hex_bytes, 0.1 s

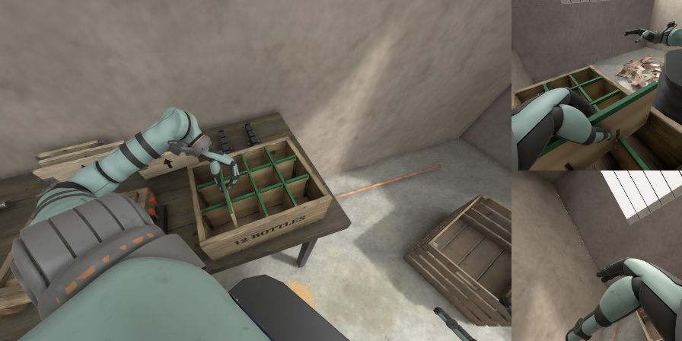R 334 421 21, -8 12 99, 96 -27 11, 81, tips 13 -10 103, 18 89 104, 3 90 105. L -112 430 295, 4 80 -60, -98 -7 -16, 0, tips 13 -28 106, 16 -41 100, 4 -41 97. Base. Head 40 46. Camera 1370, -6 78 63, 100 8 0

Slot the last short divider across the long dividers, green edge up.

8008008008008008000008008008008008008008008008007A27F2883800800800FFF800800800800800800800800800800800800800800
